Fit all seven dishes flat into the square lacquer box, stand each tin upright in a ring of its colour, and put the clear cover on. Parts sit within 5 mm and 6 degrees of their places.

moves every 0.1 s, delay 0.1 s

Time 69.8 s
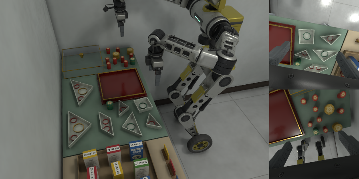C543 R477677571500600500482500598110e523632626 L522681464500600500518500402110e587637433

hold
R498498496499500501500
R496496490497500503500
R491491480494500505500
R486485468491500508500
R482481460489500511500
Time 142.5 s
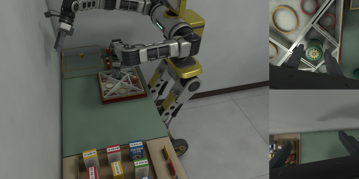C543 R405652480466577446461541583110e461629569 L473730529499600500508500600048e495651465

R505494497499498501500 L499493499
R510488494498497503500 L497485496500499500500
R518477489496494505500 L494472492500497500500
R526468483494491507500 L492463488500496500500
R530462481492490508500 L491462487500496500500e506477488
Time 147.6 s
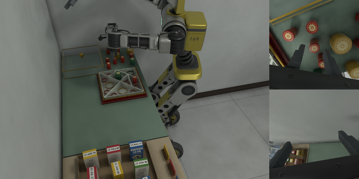C543 R419615518444550434453547575110e488619606 L464728573500600500534500594043e475652505

L500514500
L500509500
L500505500
hold
hold
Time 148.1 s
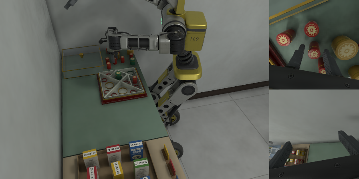C543 R418615519444550434453547575110e488619607 L464734573500600500534500594043e476656506

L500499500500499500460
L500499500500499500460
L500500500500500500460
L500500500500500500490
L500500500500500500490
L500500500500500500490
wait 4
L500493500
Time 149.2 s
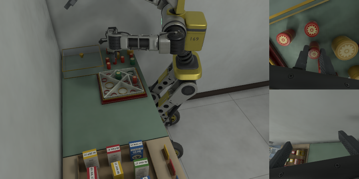C543 R418615519444550434453547575110e488619607 L464734573500600500533500594025e476656506

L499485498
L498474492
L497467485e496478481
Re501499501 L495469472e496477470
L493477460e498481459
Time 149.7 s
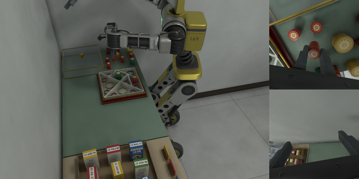C543 R418615519444550434453547575110e488619607 L463723570500600500533500594026e475649501

L491487453
L490495451
L490503451
L491509455e507501461
L494516467e505504476
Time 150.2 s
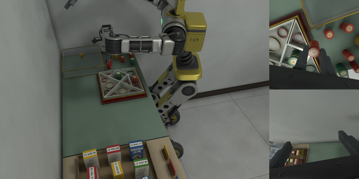C543 R419615519444550434453547575110e489620606 L458717545500600501533499594025e475644477

L496521480
L499520490
L499514497
L500506500
hold
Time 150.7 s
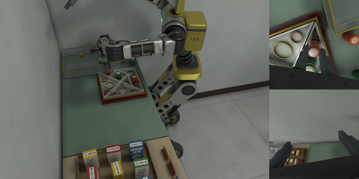C543 R418615519444550434453547575110e488619607 L456727534500600500533500594025e477648469

hold
L500500500
hold
L501502500500500501500
L501504501500500502500
L501505500
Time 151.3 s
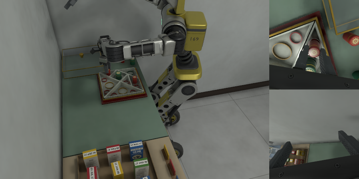C543 R418615519444550434453547575110e488619607 L456727535499600500533500594025e477648469

L501506500
L500505500
L501505500500500500512
hold
hold
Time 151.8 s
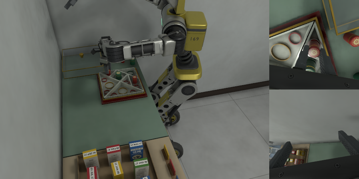C543 R419615518444550434453546575110e488619607 L457728535498600500533501594027e477649470

hold
L500499500
L499494501
L499487504500500500505
L499481514
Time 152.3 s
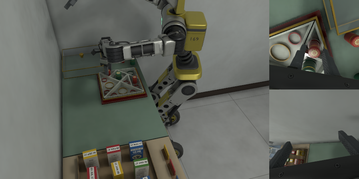C543 R418615519444550434453547575110e488619607 L457729535498600500533500594037e477649470

L498480526
L496487537500500499500e493494535
L495495543500501498500
L496504540
L498511532
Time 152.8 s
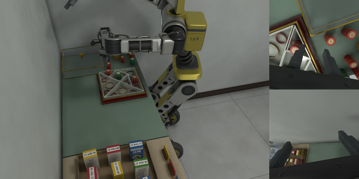C543 R418615519444550434453547575110e488619607 L455721550500600500534500594042e474646483

L499512518500500500500
L499510507
L499507501
hold
hold
